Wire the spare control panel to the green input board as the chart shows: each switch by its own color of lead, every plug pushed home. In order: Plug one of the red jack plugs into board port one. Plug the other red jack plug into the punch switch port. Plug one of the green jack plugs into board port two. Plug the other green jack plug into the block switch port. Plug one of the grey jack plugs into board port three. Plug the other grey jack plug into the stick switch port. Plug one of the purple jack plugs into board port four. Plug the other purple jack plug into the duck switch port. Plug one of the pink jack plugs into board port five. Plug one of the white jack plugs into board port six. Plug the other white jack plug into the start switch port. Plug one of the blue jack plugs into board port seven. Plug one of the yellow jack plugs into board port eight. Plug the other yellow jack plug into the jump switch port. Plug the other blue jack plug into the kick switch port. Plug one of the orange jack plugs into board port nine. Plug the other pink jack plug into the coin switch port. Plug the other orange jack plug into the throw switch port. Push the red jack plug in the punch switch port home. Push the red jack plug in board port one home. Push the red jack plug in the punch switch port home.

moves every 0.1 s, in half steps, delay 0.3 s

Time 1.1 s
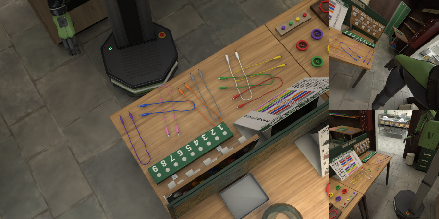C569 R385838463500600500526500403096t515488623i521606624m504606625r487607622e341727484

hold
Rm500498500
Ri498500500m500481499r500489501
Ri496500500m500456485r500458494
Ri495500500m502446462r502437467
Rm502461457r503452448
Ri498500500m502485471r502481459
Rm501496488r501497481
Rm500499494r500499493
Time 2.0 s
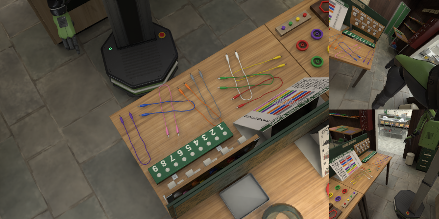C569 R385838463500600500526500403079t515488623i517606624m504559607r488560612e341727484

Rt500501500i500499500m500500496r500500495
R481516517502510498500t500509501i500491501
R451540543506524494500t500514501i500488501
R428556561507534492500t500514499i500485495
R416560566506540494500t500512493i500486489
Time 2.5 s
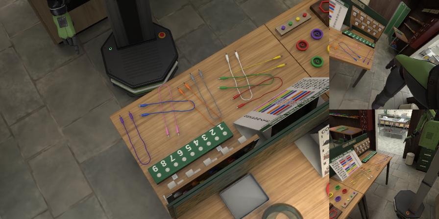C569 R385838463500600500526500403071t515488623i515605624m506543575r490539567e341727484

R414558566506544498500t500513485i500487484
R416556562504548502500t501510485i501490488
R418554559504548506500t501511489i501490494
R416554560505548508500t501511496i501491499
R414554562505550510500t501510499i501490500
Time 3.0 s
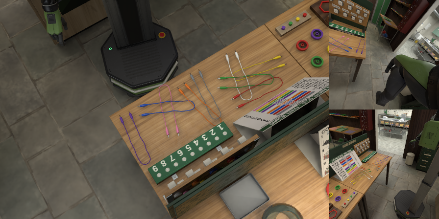C569 R368852478506600504495504400036t516511617i515580613m506544575r490540566e314750505

R416554566505550512500t501509500i501495500
R420554569507548512500t500502500i500499500
R429554573509548513500t500500498i501494497m500500498r500500499
R437554576511548513500t500498500i500498500m500500499r500501500
R447556580511548511500t500502500r500500501
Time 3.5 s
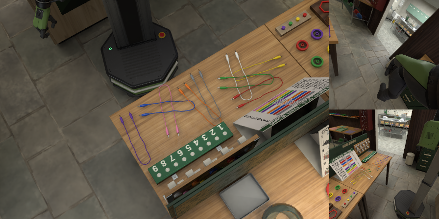C569 R345867494502600506451506413013t517527607i517566608m506544575r490540566e303773541

R462540561509534509500t500504499i500497499r500500499
R484518527t501511496i502489495m500500497r500500497
R496504504502502502500t500502500i500498500m500500501r500500499
R502500498t500498502i499505503r500500502
Ri499507503r500500502
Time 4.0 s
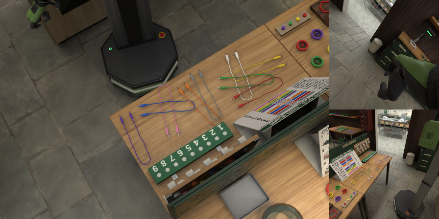C569 R329881515496599515419506441007t517530605i518562606m506543573r490540565e309789566

B502500504
Rt500499500 B508500514
B517500528
B525501542
R505502490 B532502554
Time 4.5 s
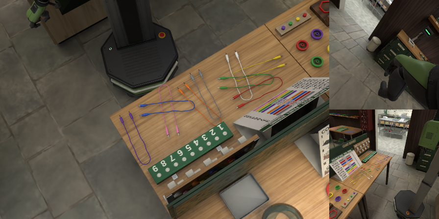C569 R330881514496599516420506441008t517530607i518564608m506543574r490540566e309789566

B537502563
R504500498 B542503569
B544503574
B545503575
B544503573
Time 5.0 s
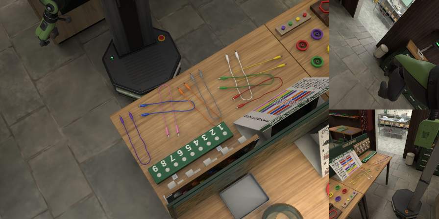C569 R346881486493599515430506428008t517530606i518564608m506543574r490540566e317790535

B542503570
B538502563
B533502553
B526501543
B518501530
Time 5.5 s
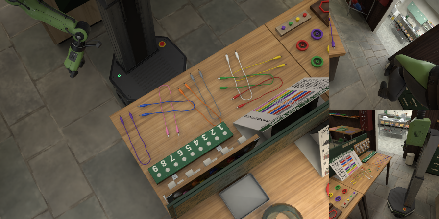C569 R387881444489599513455506411008t517530606i518564608m506543574r490540566e348790479

B510501516
R494498504 B504500507
B502500507
B503500515
R502500498 B505501524
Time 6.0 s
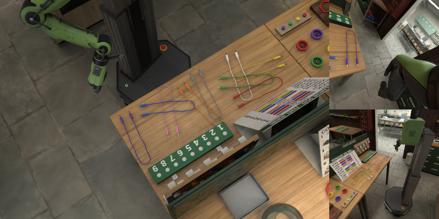C569 R406881431487599511465506406008t517530606i518564608m506543574r490540566e360790464

B508501532
B510501539
R504500500 B512501545
B514501551
B516501558
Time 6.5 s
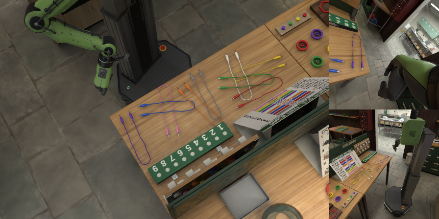C569 R414881428487599510472506404008t517530606i518564608m506543574r490540566e367789457

B517501564
B518502568
B519502573
B520502576
B521502578
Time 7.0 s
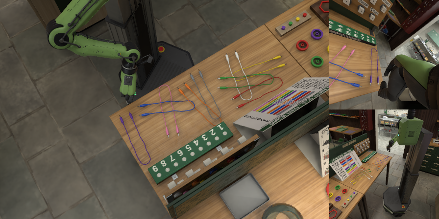C569 R447881418485599507494506400008t517530606i518564608m506543574r490540566e398790433

B522502581
B522502582
B522502584
R502498502 B522502583
B522502583
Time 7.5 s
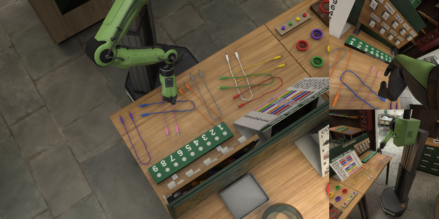C569 R486881416484599503520506402008t517530606i518564608m506543574r490540566e431790419

B521502581
B520502579
B520502576
B519502572
B518502567
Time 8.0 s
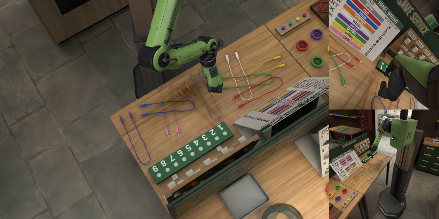C569 R536881429484599497552506415008t517530606i518564608m506543574r490540566e486790414

B516502562
B514502556
R498500498 B513502551
B511502544
B509502536
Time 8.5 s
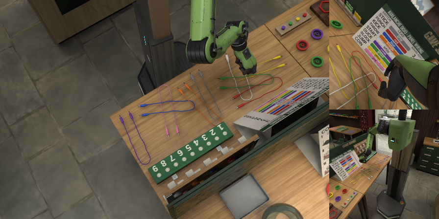C569 R569881449485599493572506431008t517530606i518564608m506543574r490540566e523790421

B507501529
B505501522
R498498498 B503501515
hold
R498500498
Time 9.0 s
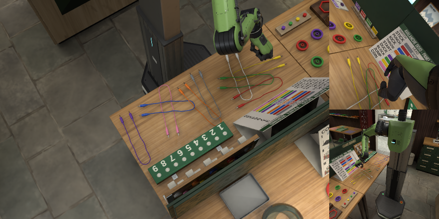C569 R584881463486599491581506441008t517530606i518564608m506543574r490540566e540790428

hold
hold
hold
R489532461490506507500 B500500500
R479562421481512513500
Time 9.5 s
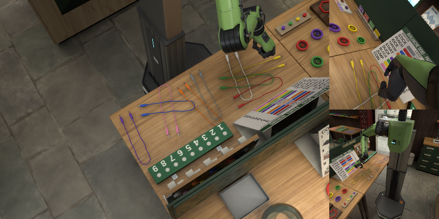C569 R585881464486599491582506443008t517530606i518564608m506543574r490540566e542789429

R468574404477514516500
R464572402477516518500
R460570402477520518500
R458564405477524516500
R456558405475528514500
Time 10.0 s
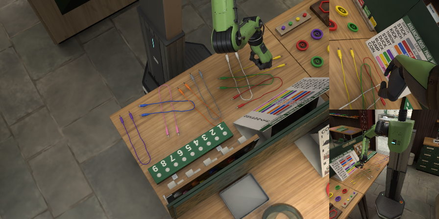C569 R580891451478596482577506436008t517530606i518564608m506543574r490540566e535796431

R458550409475530512500
R465536422478528507500
R472524440482524505500
R486510465488514503500
hold
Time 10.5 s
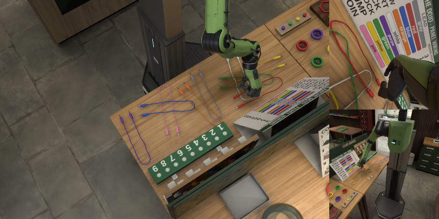C569 R567908425458586470560501420008t517530606i518564608m506543574r490540566e529809440

hold
hold
hold
R500500500
hold
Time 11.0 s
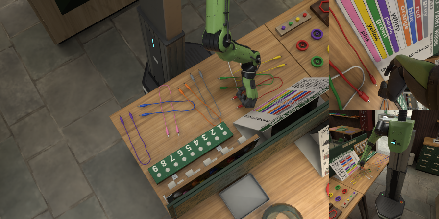C569 R563911417453582468550495414008t517530606i518564608m506543574r490540566e530813443

hold
R502512498493508512500
R502522496486516525500
R504528498488518531500
R502528502494516528500
R500526502499510516500
R498524500502506504500
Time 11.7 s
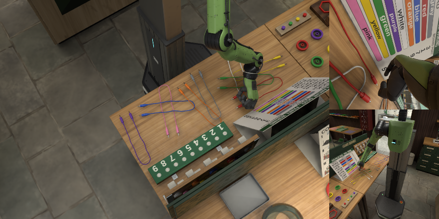C569 R563914416444576467546495411008t517530606i518564608m506543574r490540566e534819448

R498524498504502500500
R498524500506502500500
R500514502
R502506502
hold
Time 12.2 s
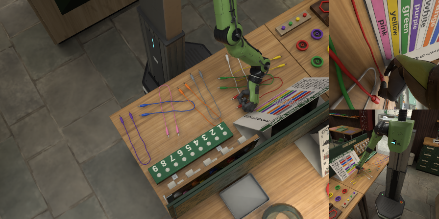C569 R563921416432567472538500407008t517530606i518564608m506543574r490540566e543827459

hold
Ri500500501
hold
Rt501500501
hold
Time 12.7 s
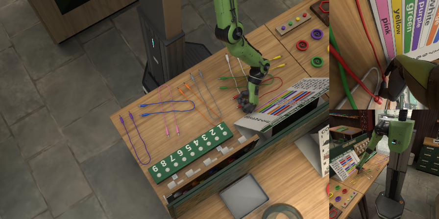C569 R562922416432568473537501407008t517530606i518564607m506543574r490540566e544827461

hold
R504504504t502499501
R504502506
Ri500500501
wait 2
Rt501505500i501495500
Rt500505500
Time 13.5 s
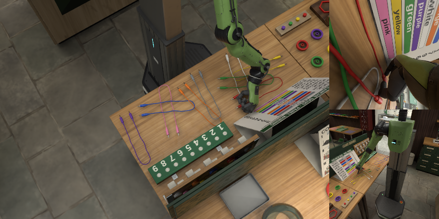C569 R563922417431568473537501407009t517530606i517565608m506543574r490540566e544827460

Ri501494499
Ri501494499
R502504504
Rt500501500i501495500
Rt500502500i500495500
Rt501500498i501496498
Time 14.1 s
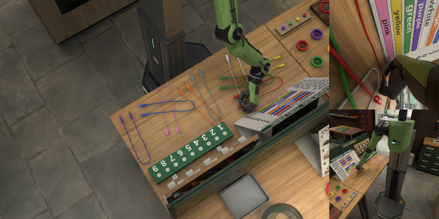C569 R563922416432568473537501407002t517535606i518560608m506543574r490540566e544827460

R500502504t501508495i502489494m500500497r500500498
Rt502515490i504483489r500500497
R500500502500500500500t502518489i504482488m500500497r500500497
Rt502519489i504481488m500500497r500500497
R500492502500498500500m500500497r500500497
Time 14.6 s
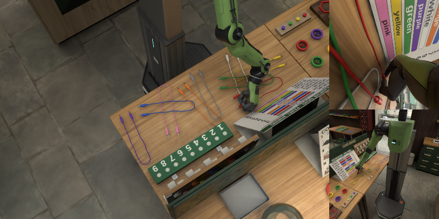C569 R563922417432568473537501407000t518535605i518558607m506543572r490540565e544827460

R500482502498498500500m500500497r500500497
R498466500492496501500t502517489i503483488m500500497r500501497
R500450500490494501500t501513492i502487491m500500497r500501497
R498452500490494501500t501509495i502490494m500500497r500501497
R500474500t501511494i500488492m500500497
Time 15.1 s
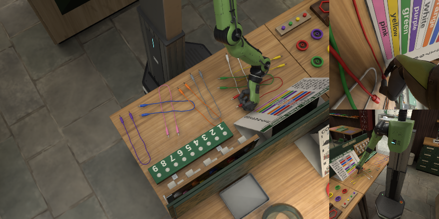C569 R563918417432567470539499408000t518536606i519558608m506544567r490541559e541826457

Rt502513493i498487491m500501498r500501498
Rt502508496i498490494m500501498
Ri498491494m500501499r500501499
hold
hold
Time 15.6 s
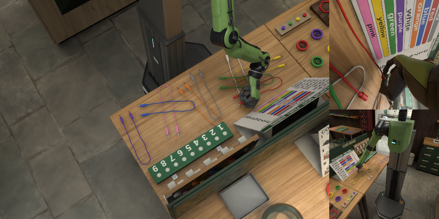C569 R563911417433566466541495409000t517536605i522558608m506544563r490542556e538822453

R513504539516482497500
R527504578534464494500
R532492598540456491500
R533476600537454490500t502511495i501489494
R531454600535452490500t502513493i501488492
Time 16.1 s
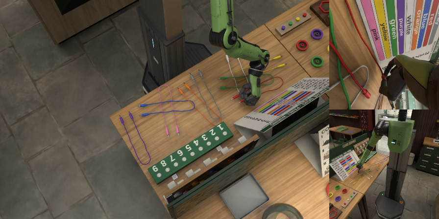C569 R566912422437569466549502413001t518535606i520558608m506545562r490543555e537822452

R526434599533454488500t502515492i501486491
R520414589527456486500t502516490i501484489
R511398579523460486500t503518489i502482488
R504390568515466489500t503519488i503482487
R498396556510472493500
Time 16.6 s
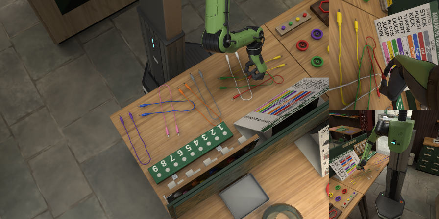C569 R576898450462587468584518448001t518536606i519558608m506545562r490543555e530806437

R496436534506484496500
R497478512
hold
Rt502516490i503485490
R498500500t502511493i502489493m500501499r500501499
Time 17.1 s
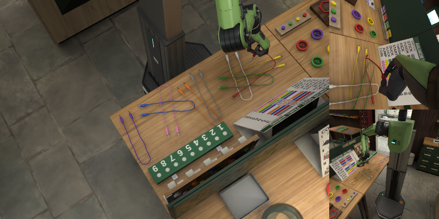C569 R577878461474591469593516468001t518536606i519558608m506545562r490543555e542787428

Rt501508495i501492495r500501500
hold
Rm500500501r500500501
R500502500
R500512500e500512500
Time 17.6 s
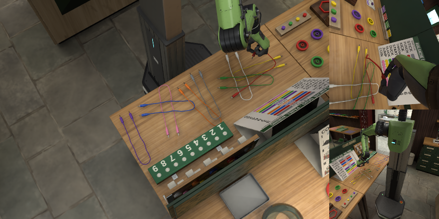C569 R576878461474591469593516467001t519535606i518558608m506546562r490544555e541787428

R500526500e502526500
R498538502e500538500
R498548502e494550502
R500558500e486560505
R498556500e490556503
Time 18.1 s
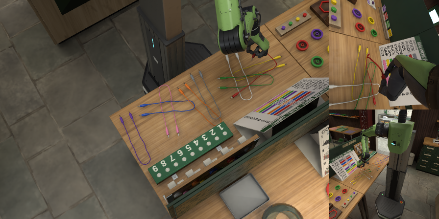C569 R577882461474591469593516467001t519535606i518557608m506546563r490544556e541790428

R498546500e498546500
R500544500e500544500
R500546500e498546500
R498546502e498546500
R498546502e498546500
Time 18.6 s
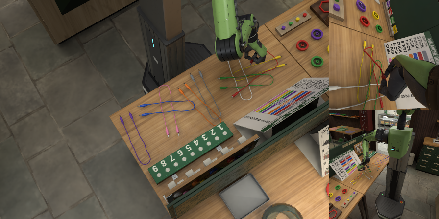C569 R576896461473591470593516467001t519535606i518557608m506546563r490544556e540804428

R498546500e500544500
R500544500e502542500
R500534500e512532497
R500522500e510520497
R498508502
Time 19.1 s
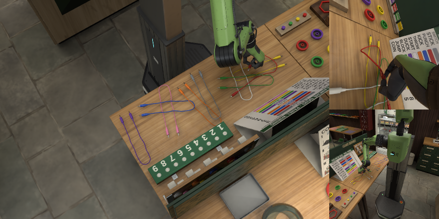C569 R577910461473591470593516467001t519535606i518557608m506546563r490544556e540819428

hold
hold
hold
hold
B495500496
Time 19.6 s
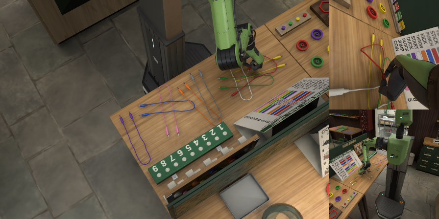C569 R576912461474591469593516467001t519535606i518557608m506546563r490544556e541821428

B485500488
B471501477
R494500494 B458501467
B447502461
R494498496t500509495 B441502455
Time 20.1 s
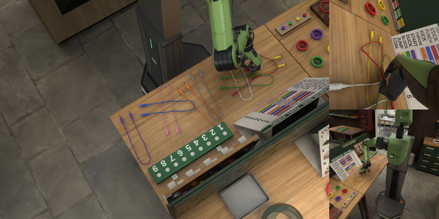C569 R572912458472591470592516465001t519535606i518557608m506546563r490544556e537821426

B438503452
B438503452
B443502456
B450502463
B461501470
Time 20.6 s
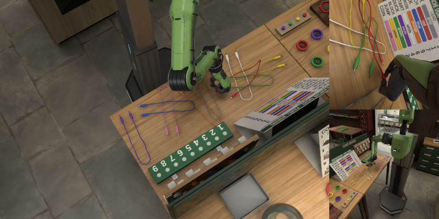C569 R532912431468591475585516451001t518535606i518558608m506546563r490544556e497821407

B473501479
B487500490
R506502504
hold
R504500502
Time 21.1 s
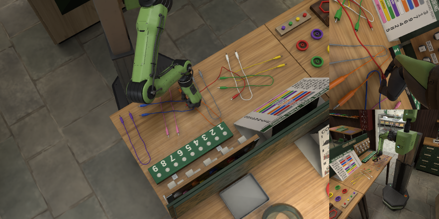C569 R501912417466592479579516441001t518535606i518558608m506546563r490544556e458821395

hold
hold
hold
hold
hold
